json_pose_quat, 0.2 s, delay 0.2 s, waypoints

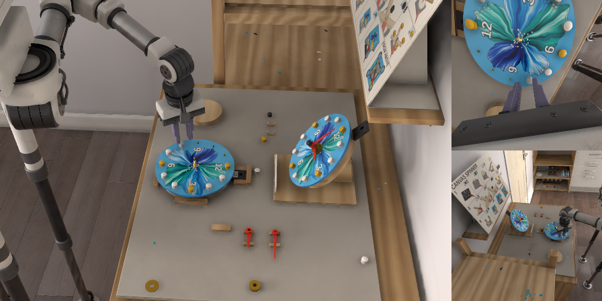R 528 152 76, 1 1 -100, -90 -44 -1, 24. Base. Camera 658 -942 1089, -1 72 -70, 100 1 -1
{"arm": {"position": [0.528, 0.152, 0.076], "rotation": [0.005, -0.848, 0.531, -0.002], "gripper": 0.024}, "base": [0.000, 0.000, 0.000]}

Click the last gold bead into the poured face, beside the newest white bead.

{"arm": {"position": [0.573, 0.163, 0.090], "rotation": [0.000, -0.848, 0.530, -0.003]}}
